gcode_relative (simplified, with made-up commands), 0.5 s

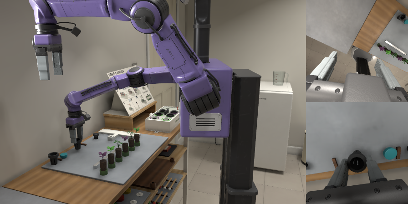R 652 -245 76, 0 0 -100, 31 95 0, 44. L 545 220 484, 0 0 -100, 0 -100 0, 94. Base. Camera 153 1105 613, 7 -97 -24, -100 -7 -1

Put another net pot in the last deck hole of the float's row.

T1 G91 G1 X-104.1 Y-85.2 Z23.8 A0.0 B0.0 C0.0 S39.1
